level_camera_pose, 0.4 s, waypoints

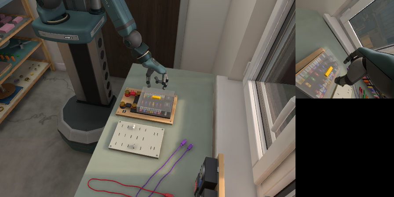R 37 682 713, -5 96 -26, 97 -1 -22, 35, tips 15 12 125, 16 81 125, 6 44 74. Base. Camera 1533, 0 73 68, 100 1 0
R509670428495596474597499478035t500500500i500500500m500500500 B500500500

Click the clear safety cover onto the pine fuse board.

R509665428494596474597500478035
